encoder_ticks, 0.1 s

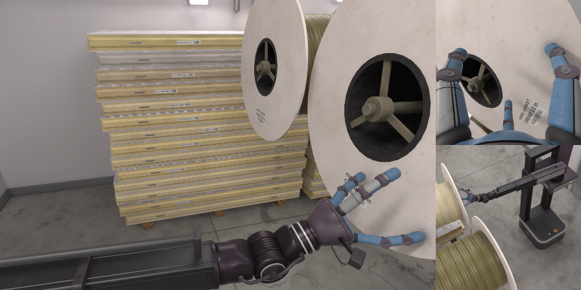R joints 95 163 189 3 28 -161, -40 -1002 1348, -10 -88 47, 32 -47 -82, 142, tips 0 -82 147, 72 30 147, -71 41 147. Torso joints 751. Camera -344 -598 1633, 87 -24 -42, -26 -97 1
3127,163,189,2082,2366,211,142,0,-82,147,72,30,147,-71,41,147,751

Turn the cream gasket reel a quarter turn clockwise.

3115,165,191,2077,2332,308,142,0,-82,147,70,47,145,-71,41,147,751
